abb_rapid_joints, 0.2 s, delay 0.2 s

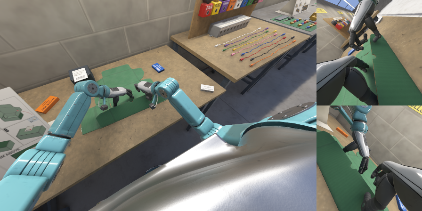R joints 19 13 -16 116 16 -65 2, 533 -136 53, 28 11 -95, 89 35 30, 28, tips 11 18 106, 16 77 107, 6 44 74. L joints 57 5 -47 66 57 -65 -35, 566 -29 16, 2 -4 -100, -33 94 -4, 96, tips 18 9 122, 21 -106 124, 4 -99 127. Torso joints 260. Base. Head -28 56. Camera 148 -34 522, 49 -26 -83, -47 -88 0
T_ROB_R: MoveAbsJ [19.0,13.5,-16.5,115.7,16.0,-65.2,2.3], vmax, fine, tool0;
T_ROB_R: g_MoveTo 27.9;
T_ROB_R: Set_thumb [10.8,17.7,106.3];
T_ROB_R: Set_index [16.0,77.4,107.3];
T_ROB_R: Set_middle [6.1,43.7,73.9];
T_ROB_L: MoveAbsJ [57.2,4.9,-46.8,65.7,56.8,-64.8,-34.8], vmax, fine, tool0;
T_ROB_L: g_MoveTo 96.0;
T_ROB_L: Set_thumb [17.8,9.0,121.9];
T_ROB_L: Set_index [21.1,-105.9,124.2];
T_ROB_L: Set_middle [4.3,-99.0,126.6];
Set_torso [259.8];
Set_base [0.0,0.0,0.0];
Set_head [-28.0,56.1];

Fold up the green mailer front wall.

T_ROB_R: MoveAbsJ [20.9,13.0,-16.9,112.5,16.5,-63.7,1.8], vmax, fine, tool0;
T_ROB_R: Set_thumb [12.9,17.7,106.2];
T_ROB_R: Set_index [15.5,77.5,107.3];
T_ROB_R: Set_middle [6.0,43.6,73.6];
T_ROB_L: MoveAbsJ [57.1,4.1,-47.5,62.3,56.2,-64.6,-35.4], vmax, fine, tool0;
T_ROB_L: g_MoveTo 95.5;
T_ROB_L: Set_thumb [19.7,8.5,122.9];
T_ROB_L: Set_index [21.2,-105.6,124.3];
T_ROB_L: Set_middle [3.1,-105.0,126.3];
Set_base [-0.2,0.0,0.0];
